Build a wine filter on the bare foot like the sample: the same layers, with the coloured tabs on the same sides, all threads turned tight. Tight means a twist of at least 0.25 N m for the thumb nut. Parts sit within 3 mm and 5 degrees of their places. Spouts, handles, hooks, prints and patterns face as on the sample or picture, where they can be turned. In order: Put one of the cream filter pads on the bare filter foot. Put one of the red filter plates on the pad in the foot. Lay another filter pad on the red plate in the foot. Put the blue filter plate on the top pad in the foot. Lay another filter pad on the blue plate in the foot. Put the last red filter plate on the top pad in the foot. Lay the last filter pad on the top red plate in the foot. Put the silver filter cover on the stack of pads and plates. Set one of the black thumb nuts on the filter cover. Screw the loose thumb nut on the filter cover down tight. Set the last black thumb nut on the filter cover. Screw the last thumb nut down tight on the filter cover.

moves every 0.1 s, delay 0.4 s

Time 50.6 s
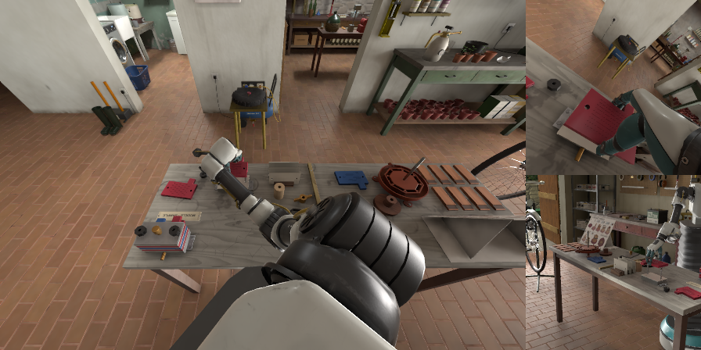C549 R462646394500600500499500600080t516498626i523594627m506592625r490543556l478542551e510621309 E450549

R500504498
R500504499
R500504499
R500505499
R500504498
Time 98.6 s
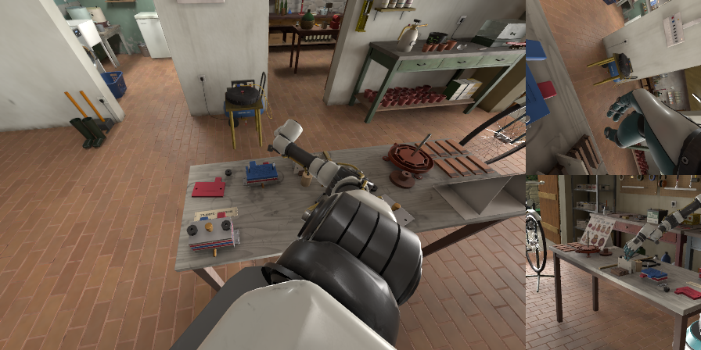C549 R526644434536589529446495584017t515530624i523563625m506563625r490540566l479539560e557597328 E450549

B510512474
B504506487
hold
hold
hold
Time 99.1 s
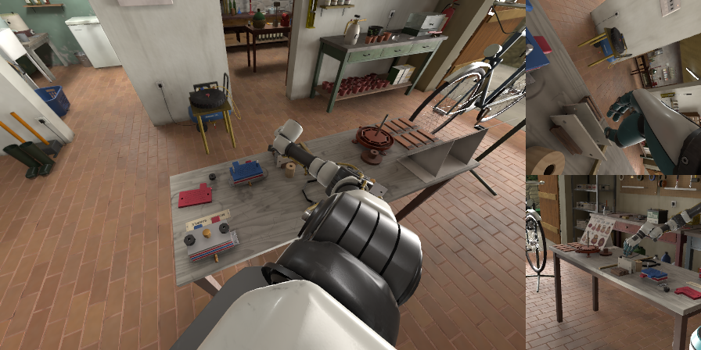C549 R526644435536589529446495584017t515530624i523563625m506563625r490540566l479539560e557597329 E450549

hold
hold
hold
hold
hold
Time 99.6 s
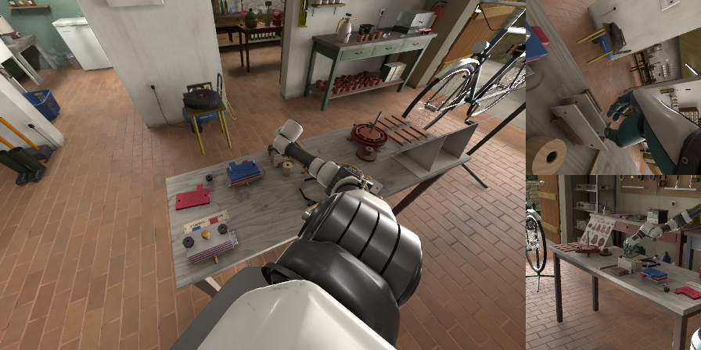C549 R526644434536589528446495584017t515530624i523563625m506563625r490540566l479539560e556597328 E450549

R501494503502502501500
R501491507503505503500
R502493511501508506500
R501499512497510508500
R500505512492508508500
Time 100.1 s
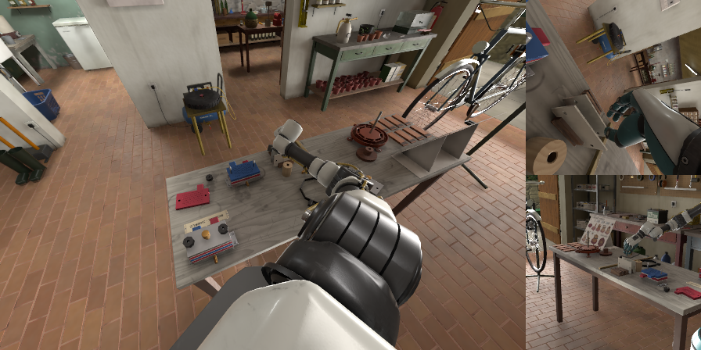C549 R526644434536589529446495584017t515530624i523563625m506563625r490540566l479539560e557597328 E450549

R498510510490506507500
R498513506490504505500
R498513503493502503500
R499507500496501501500
hold
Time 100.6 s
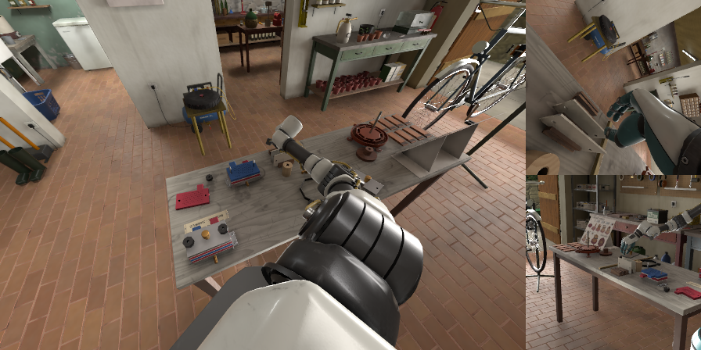C549 R526643439531592523457493590017t515530624i523563625m506563625r490540566l479539560e550597331 E450549

hold
hold
R500498498
hold
R499500498
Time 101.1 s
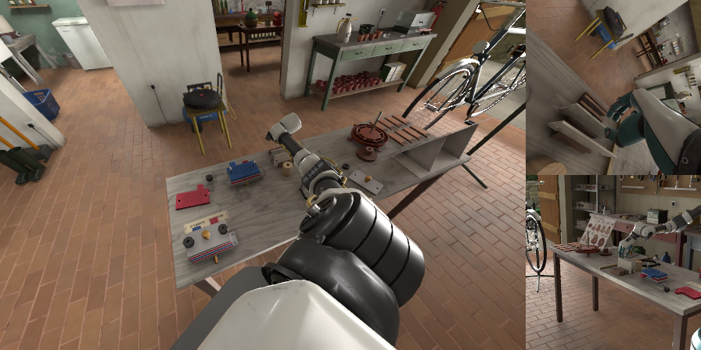C549 R526649441527596511461500592017t515530624i523563625m506563625r490540566l479539560e540597335 E450549

R499502498
R500504498
R500504498
R500504498
R499504498
R500504498
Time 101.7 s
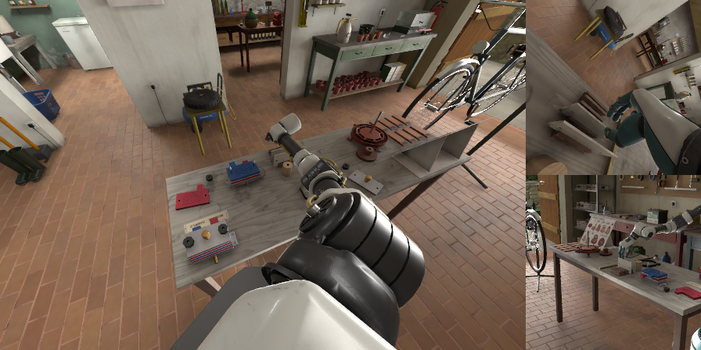C549 R526650441527596511461500592017t515530624i523563625m506563625r490540566l479539560e540597335 E450549

R500504498t500502500
R500504498t500501500i500499500
R499504498t500505500i500495500m500496500
R500503498t500505500
R500501498t500505500i500495500m500495500
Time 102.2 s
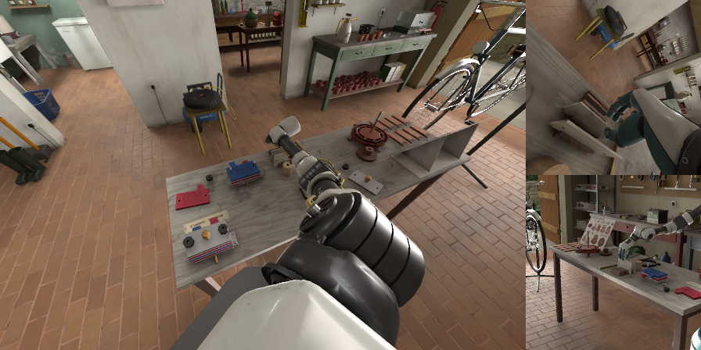C549 R526653441527596511461500592017t515530624i523563625m506563625r490540566l479539560e539598335 E450549

R500500498t500504500i500495500m500495500
Rt500504500i500495500m500495500
R500499498t500504500i500494500m500495500
R500499498t500501500i500498500m500499500
Rt501507497i499497498m500498498r500500499l500500499
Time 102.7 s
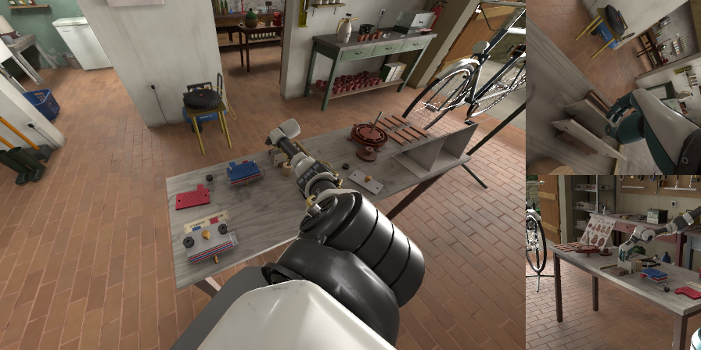C549 R526655441527596511461500592007t515536624i524558625m506559625r490540566l479539560e537599335 E450549

Rt502514494i498495497m499495497r500500497l500500497
Rt502518493i498492497m499493497l501500497
Rt502516494i498492497m499493497r500500497
Rr500500497l501501498
Rr500500497l500500498
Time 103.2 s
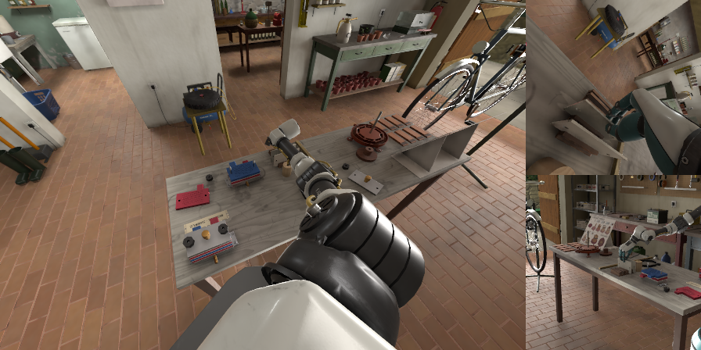C549 R526656441527596511461500592001t515538625i524554626m506554625r490540566l479539560e537599335 E450549

R500497498r500500497l500500498
R500491498r500500497l500500498
R500480498
R499473499501497498500r500501498l500501498
R497474498501494496500
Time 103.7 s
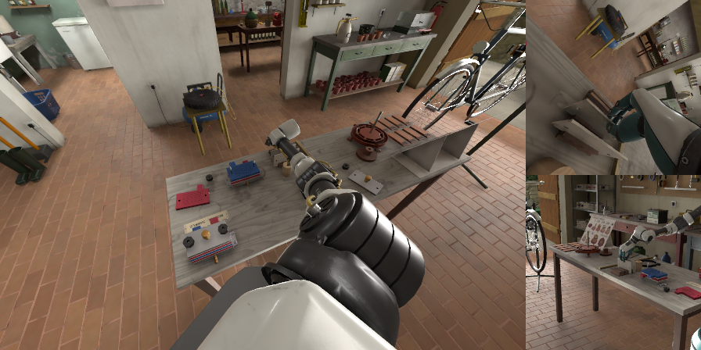C549 R526656441527596511461500592000t515540624i523553625m505554625r490540561l479540555e537599335 E450549

R490480497501488492500
R481482497502482488500r499501499l500501499
R471483496503477485500
R466484494503475483500
R464485491504474482500r500501499
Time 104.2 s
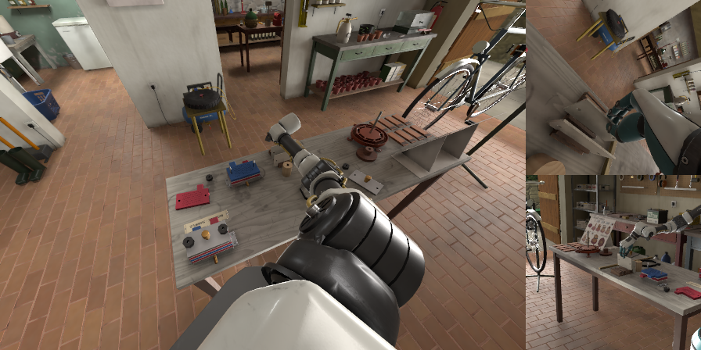C549 R525648441529595513458501591000t515540624i523554625m505554625r490541558l478541552e541597335 E450549

R465486489504474483500
R467487487504474483500
R470489486504475483500
R471490484504475483500
R474491483504475483500
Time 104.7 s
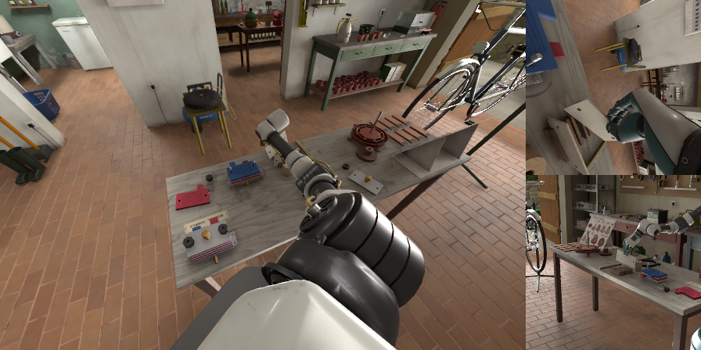C549 R512640439544584532428512568000t515540624i523554625m505554625r490542556l478542551e537600334 E450549

R476492482505475483500
R478493480505474483500
R480494479505474483500
R482494479506474483500
R484496479506475484500
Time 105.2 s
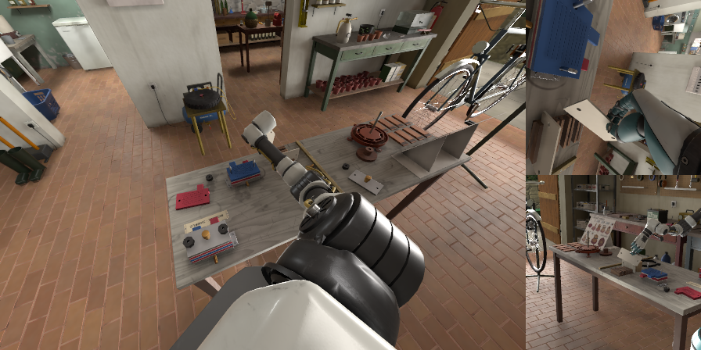C549 R498636434547568557412532535000t515540624i523554625m505554625r490542556l478542551e533604331 E450549

R485497478506475484500
R486498478507475484500
R488499478507475484500t501515494m500493496r500501499
R490501478508474483500
R491502478508474484500
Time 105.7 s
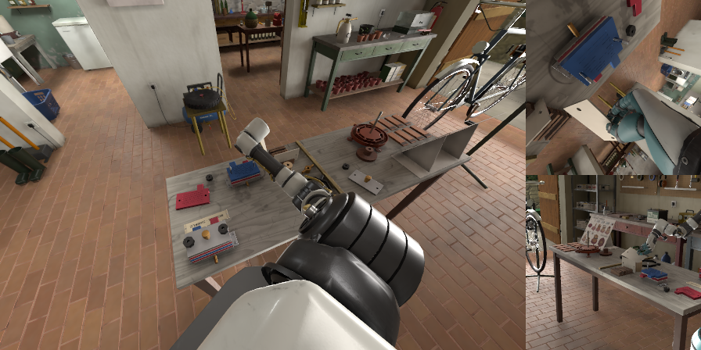C549 R490633427536551578415552506000t515540624i523554625m505554625r490542556l478542551e535609325 E450549

R492503477508474484500
R493504478508475485500
R494505478509475484500
R495507478509475485500
R496508478510474485500
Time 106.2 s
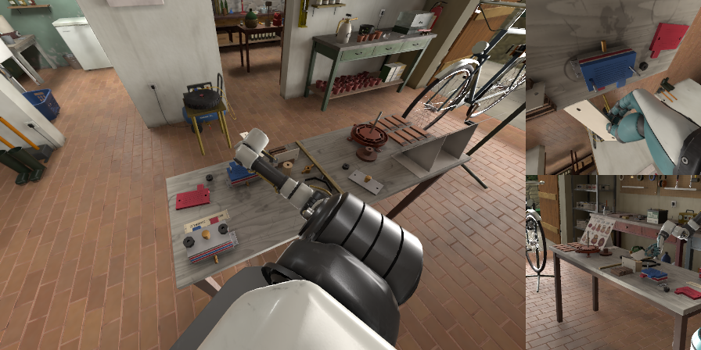C549 R483633417511534593435573481000t514540624i523553625m506554625r490543556l478542551e540613319 E450549

R497510479510474486500
R498511480511474486500
R498513481511474486500
R499514484511476487500
R499515487510478488500
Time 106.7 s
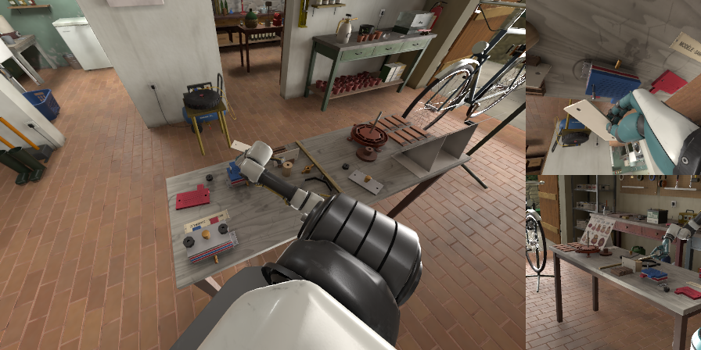C549 R479637406475520595469591472000t514540624i523553625m506554625r490543556l478542551e549615313 E450549

R499514490509481490500
R500512494507485492500
R500508497504491495500
R500504499502496498500
hold
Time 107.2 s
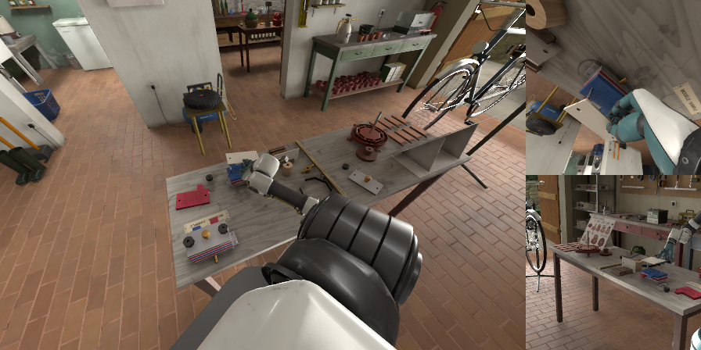C549 R477643398444514581498598482000t514540624i523553625m506554625r490543556l478542551e558614308 E450549

hold
hold
hold
hold
R499499500
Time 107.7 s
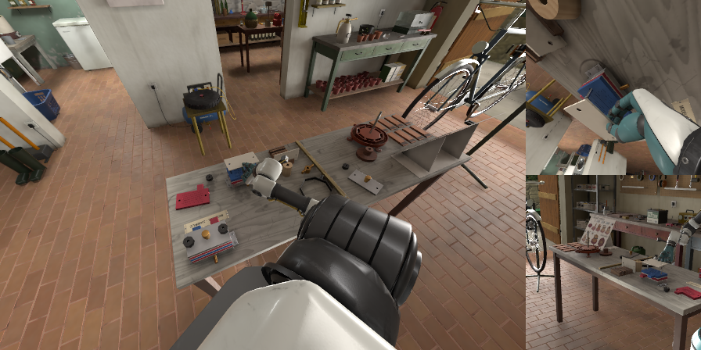C549 R477647397436513576505599488000t514540624i523553625m506554625r490543556l478542551e560613306 E450549

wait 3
R499499499500500499500
R499501498500501498500
R499503498
R499504498
R499504499
R499504499
R499505499
R499505499
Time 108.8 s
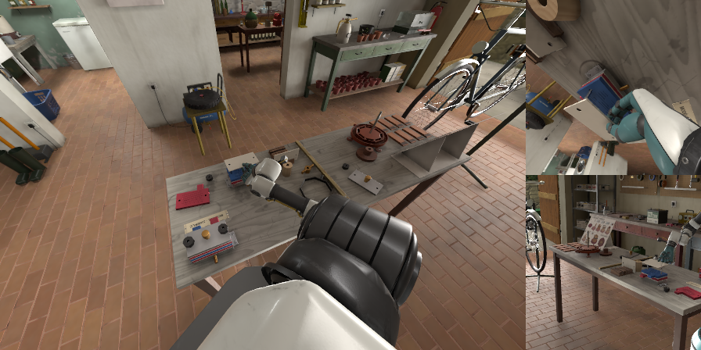C549 R477647397437514576506599487000t514540624i523553625m506554625r490543556l478542551e558615305 E450549

R499504499
R499504500499500499500
R499504500
hold
hold
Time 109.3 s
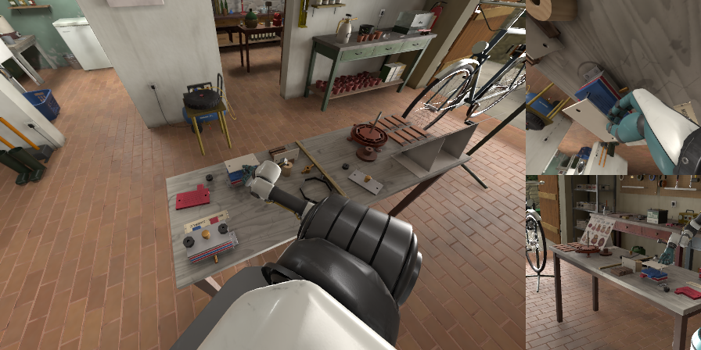C549 R477650397437514576506599487000t514540624i523553625m506554625r490543556l478542551e557616304 E450549

hold
R499499500497500499500t501514495i499491496
R499501500494500498500
R499502500492500498500
R499503500492500497500
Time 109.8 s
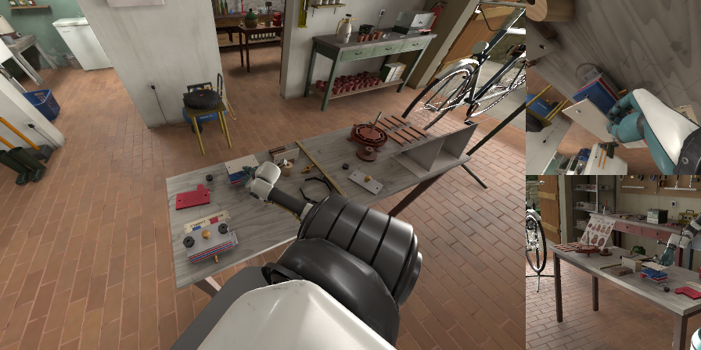C549 R477652397437515576507599487000t514540624i523553625m506554625r490543556l478542551e556617304 E450549

R499503501491500497500
R499503501491500497500
R499501500492500497500
R499501500494500498500
R499500500t502515494i498493497
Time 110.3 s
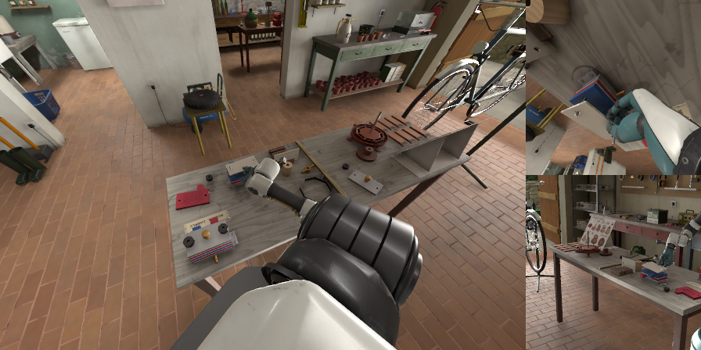C549 R477653397437522575509597479000t514539624i524552625m506554625r490543556l478542551e555616307 E450549

hold
R499499499500500499500
R499499499
hold
hold
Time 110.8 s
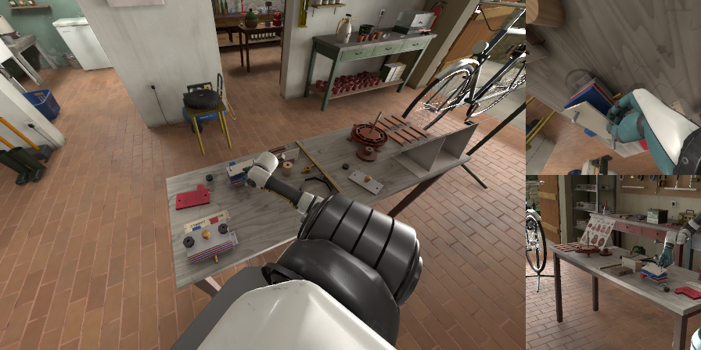C549 R477655397438533571513594467000t514539624i524552625m506554625r490543556l478542551e553614310 E450549

Rt501508498i499496499m500496499
Rt500499500i500499500m500499500
Rt500498500i500502500m500502500
Rt500498500
Rm500502500
Ri500501500m500501500
R500499498
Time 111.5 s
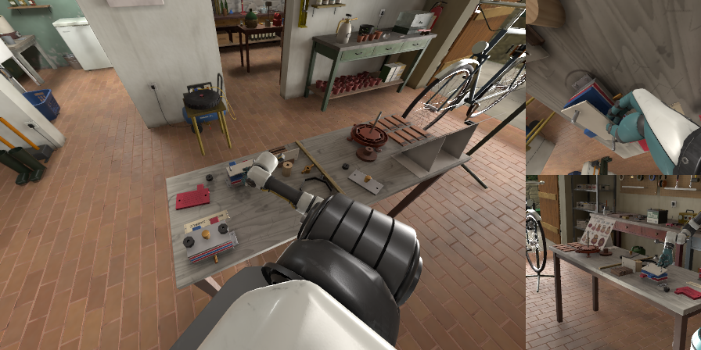C549 R477655397438534571514593467000t514539624i524553625m506555625r490543556l478542551e553615310 E450549

R501500495
R503502492
R503503491
R503503491
R502502492
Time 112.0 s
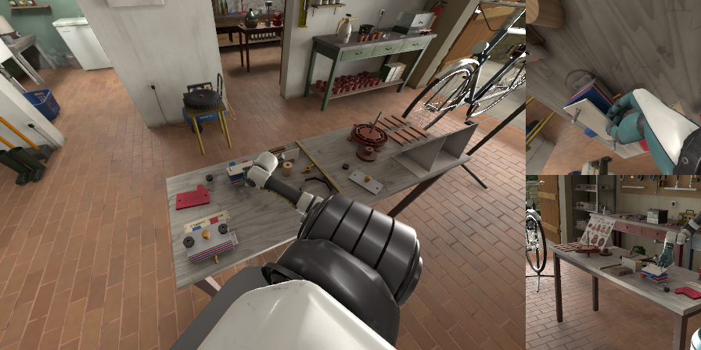C549 R477655397438534571514593467005t514537624i524556625m506557625r490543556l478542551e553615310 E450549

R502501492i500501500r500499501l500499501
R502499492i500502500m500501500r500499502l500498504
R502499494t501499500r500498506l500499503
R501499496r500499504
Rl501498503
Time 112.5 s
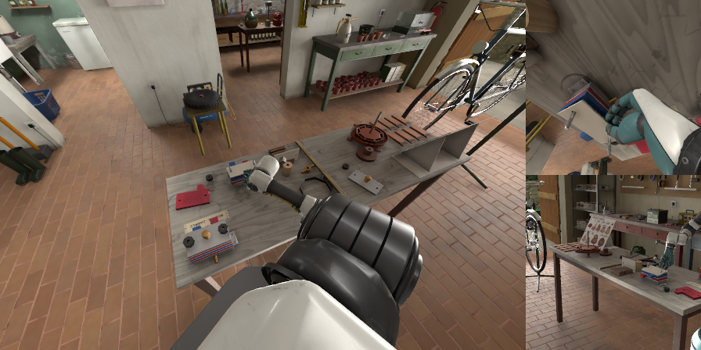C549 R478657394438534571514593467005t514537624i524556625m506557625r490543556l478542551e556615308 E450549

R499498499r500500502l501498503
Rm500501500l501499503
R499498498500501500500r500500502
R501495493499504501500r500500502
R500492487498508503500r500500502l500500501
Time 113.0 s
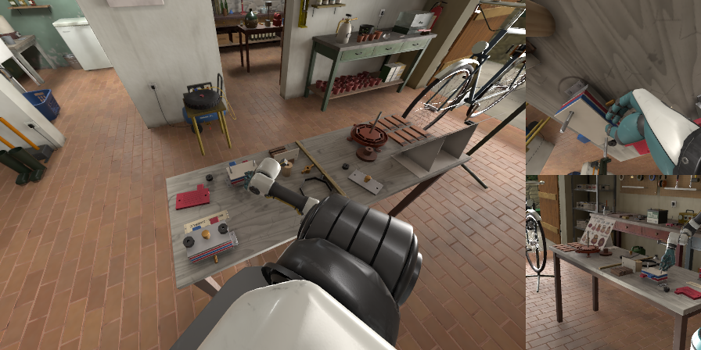C549 R479657391438534571514593467007t515536624i524558625m506558625r490541561l478540555e558614307 E450549

R494488483496516506500r500500502
R486487481494524509500r500500502l500501501
R477488483493530512500
R471490486492532513500
R468494490492533514500
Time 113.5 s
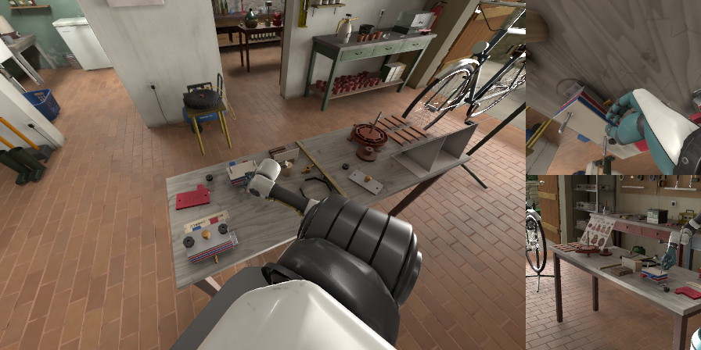C549 R480656389441534574511593466007t515536624i524558625m506559625r490541564l479538558e559614306 E450549

R467496492491533514500t500493500i500507500m500506500
R468499494491533515500t500481500i500519500m500518500
R469499495491532515500t500471501i500527501m500524501
R470501496492532516500t500465500i500535500m500534500
R470502496492532516500t500470498i500530498m500531500
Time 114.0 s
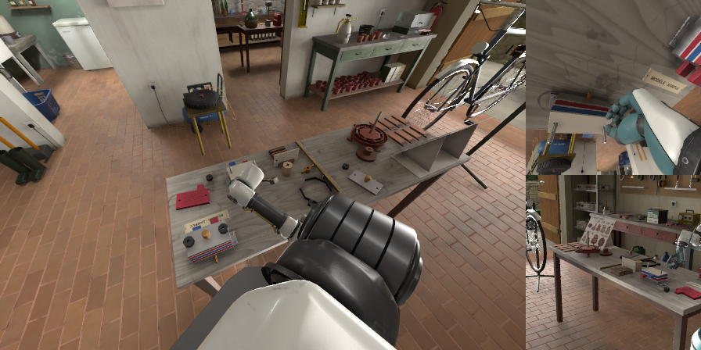C549 R470652383477536590472586458008t515535624i524558625m506559625r490541566l478539559e541626295 E450549

R470503497492532516500
R471503497491532517500
R472504497491531517500
R472504498492531517500
R472504498492532517500
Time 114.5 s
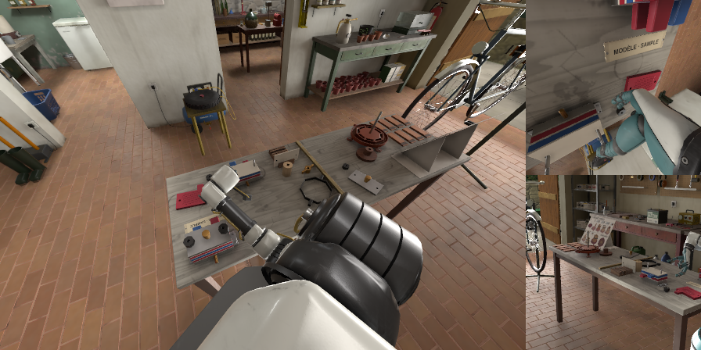C549 R457653381514548587432569473095t515492624i524603625m506602626r490541566l478539559e515629289 E450549

R473503498492532518500
R474503497492531518500
R474504497493531518500
R474504496493531518500
R475504496493531519500
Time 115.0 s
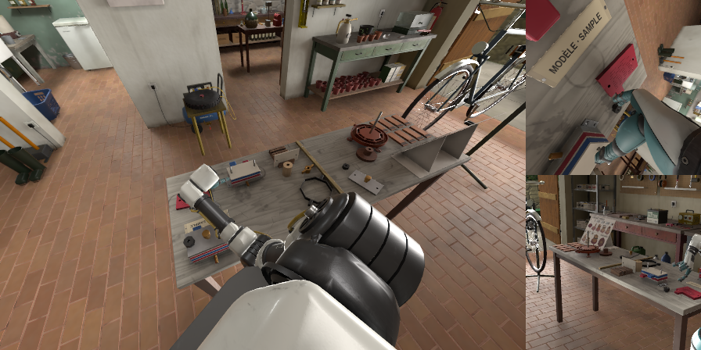C549 R445656380538566564411545506096t515488623i524606624m506606626r490541566l478539559e498625290 E450549

R475504496493531520500
R475505496494531520500
R476505496494531519500
R477505495495531519500
R477506494495531520500
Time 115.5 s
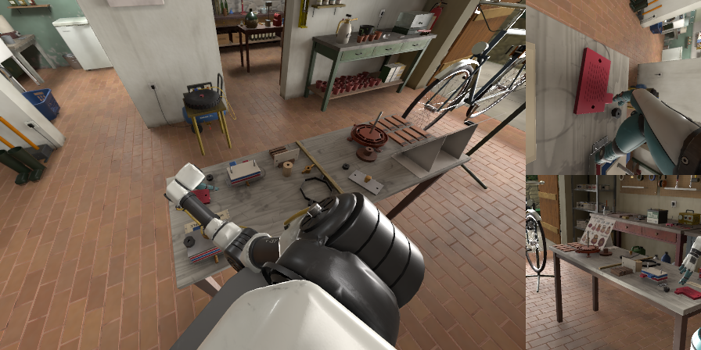C549 R433660378541585534415522548096t515488623i524606624m506606625r490541566l478539559e488620293 E450549

R479507493495531520500
R481508495496528519500
R485509496497525517500
R490510496498519514500
R495508497498514511500
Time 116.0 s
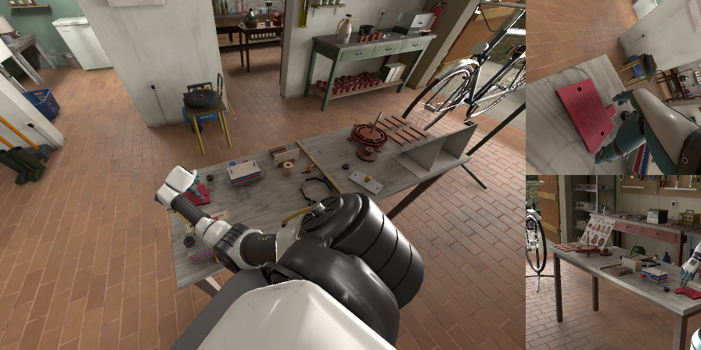C549 R422664375523597509444505583096t515488623i524606624m506606625r490541566l478539559e481616294 E450549

R498505497499508506500
hold
hold
hold
hold
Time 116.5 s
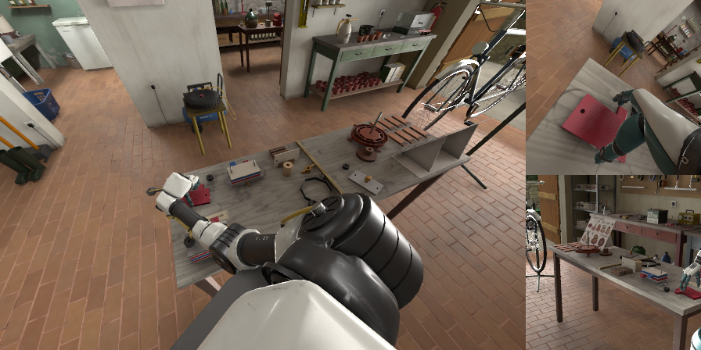C549 R415669373501600500474500597096t515488623i524606624m506606625r490541566l478539559e479615294 E450549

R500498499
hold
R501498499
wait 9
R500500498
R500502498
R500504498
R500504499
R500505499
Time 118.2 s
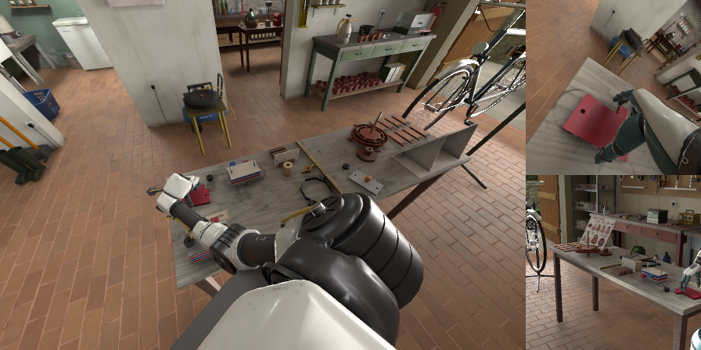C549 R415669373500600500475500597096t515488623i524606624m506606625r490541566l478539559e479615294 E450549

R500505499t500503501i499497501m500497500
R500505499
R500504499500500501500t500506502i500494502m500497500
R500503498t500508501i500493501m500495500
R501502498
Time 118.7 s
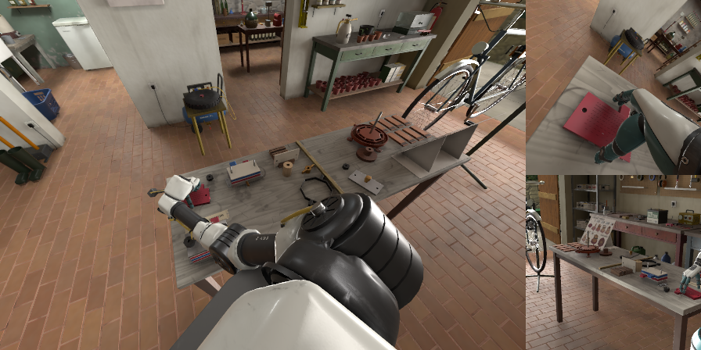C549 R415671373500600500475500597096t515488623i524606624m506606625r490541566l478539559e479615294 E450549

R500501499i500497500m500495500
R500500499t500503500i500497500m500495500
R500500499t500504500m500495500
Rt500499500i500502500m500495500
Rt500504501i500499500m500499500
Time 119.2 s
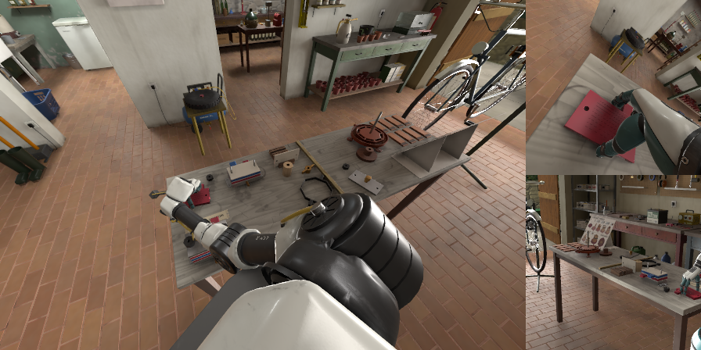C549 R415674373500600500475500597086t515497625i523597626m506600625r490541566l478539559e479615294 E450549

Rt501519501i500492501m500493500r500500498l500500498
Rt501533499i499485501m500486499r500500497
Rt502537497i499483501m500482499r500500497l501500497
Ri499482501r500500497
R500499499t501535497m500481499r500500497l501501498
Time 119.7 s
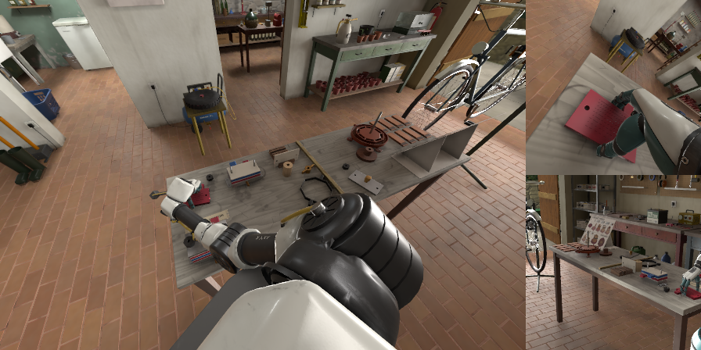C549 R415674373499600500475500597084t515497624i524597626m506595625r490541566l478539559e479615294 E450549

Rm500481498r500500497l501501498
Rr500500497l500500498
R500497499l500500498
R501489499501501501500r500501497l500500498
R503478499502502503500
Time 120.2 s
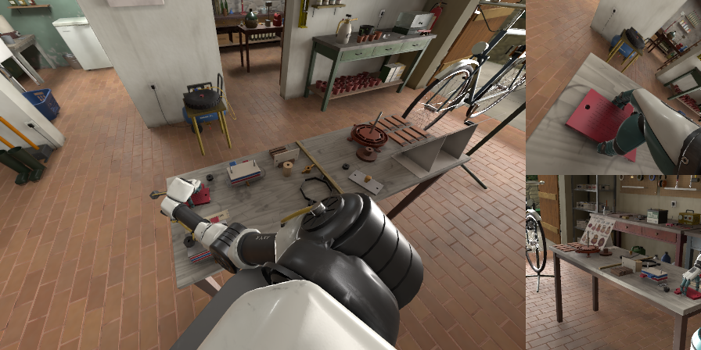C549 R415674373500600500475500597079t515501625i524595626m506595625r490541561l479540555e479615294 E450549

R510466501505503506500
R519458504508503510500r499501499l500501499
R528455508511503512500
R533455511512502512500
R536458514512501510500
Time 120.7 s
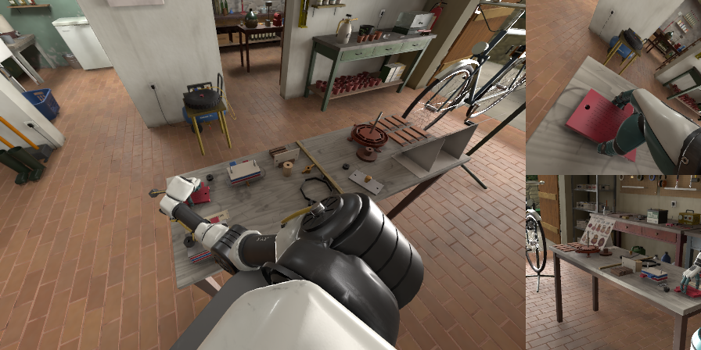C549 R416672373498600501476499597079t515501625i524595626m506595625r490541557l479540552e480616293 E450549

R537459516511499508500
R539461519510498504500
R540464521508497501500
R542471524505496497500
R544477527502495495500
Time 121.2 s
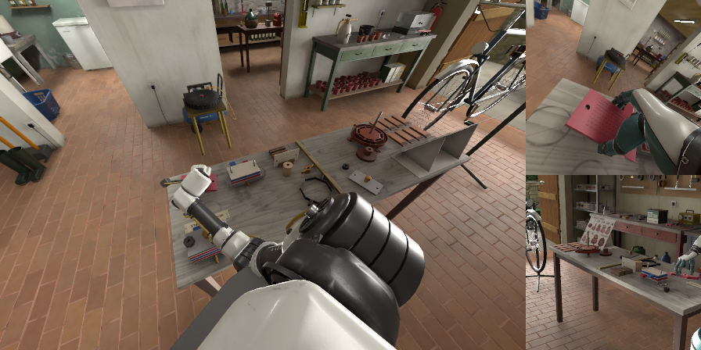C549 R429650379480596519482478596079t515501625i524595626m506595625r490542557l478541551e494624288 E450549

R545486530498495492500
R546493531495495490500
R545501530492495489500
R543506528490494489500
R537511524488495490500
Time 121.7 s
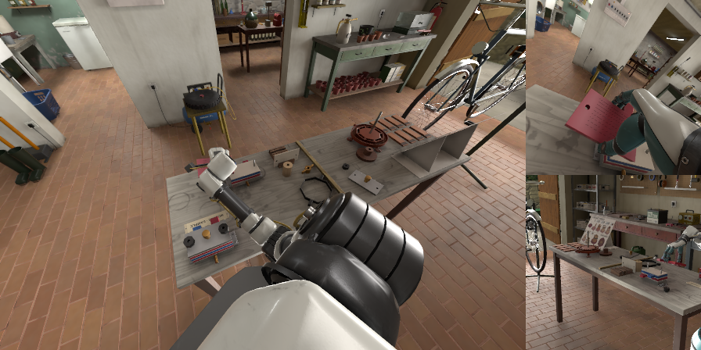C549 R446638389479594526477469592079t515501625i524595626m506595625r490542557l478541551e512627297 E450549

R530512519488495492500
R520511512490496494500
R511508507492497496500
R504504502
R501501499498499499500
